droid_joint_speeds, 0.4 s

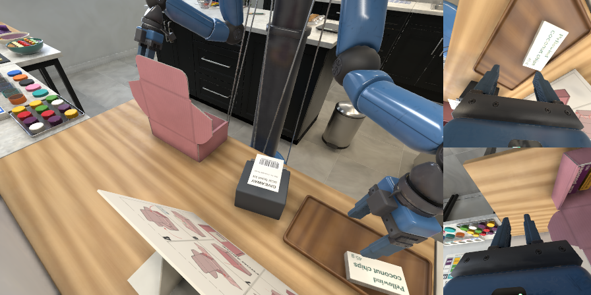R joints 28 -17 136 13 -94 -25, 386 -325 983, 48 -1 -88, 0 100 -1, 30. L joints 39 24 74 10 -100 -97, 489 493 885, 9 -16 -98, 87 50 0, 72. Torso joints 749. Base. Camera 826 381 1293, -59 -44 -68, -62 79 2

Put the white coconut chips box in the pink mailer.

[0.02, 0.00, 0.00, 0.01, 0.00, -0.01, 0.68, 0.14, 0.38, -0.65, -0.02, 0.18, -0.55, 0.23, 0.000, 0.000, 0.000, 0.000]
